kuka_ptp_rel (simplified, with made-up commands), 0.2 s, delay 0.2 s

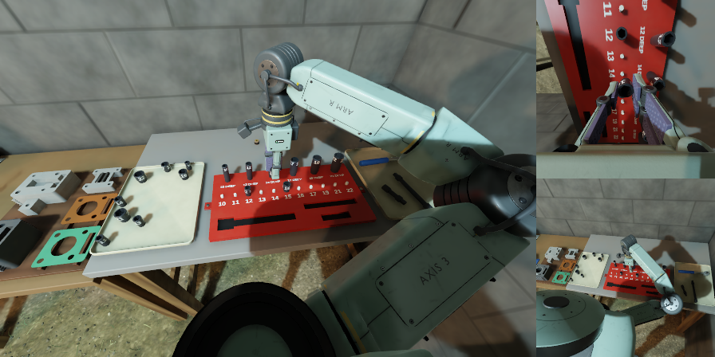R joints 76 106 -67 118 -65 101 -41, 600 -88 102, 0 1 -100, 100 -2 0, 21. Torso joints 580. Base. Camera 235 -13 460, 68 -11 -73, -16 -99 0

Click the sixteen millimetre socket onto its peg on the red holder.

PTP_REL {A1 3.00, A2 -0.22, A3 -3.48, A4 0.95, A5 -1.81, A6 -3.14, A7 -3.39}
GRIP(0.1)
